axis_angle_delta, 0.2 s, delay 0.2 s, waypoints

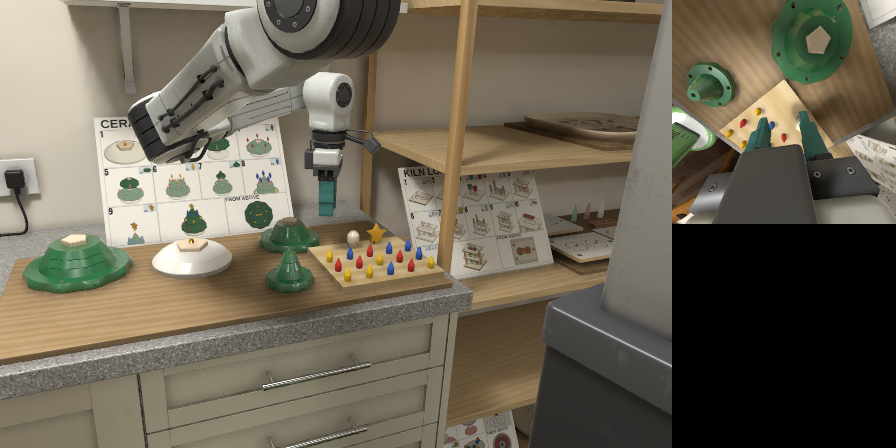R 722 -239 123, 0 0 -100, 80 -60 0, 42. Base. Camera -157 291 450, 80 -50 -34, -52 -85 2

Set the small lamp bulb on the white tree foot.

position: -0.6 -3.9 -1.2; rotation: -0.05 -0.06 1.00 3.2
base: 0.0 0.0 0.0
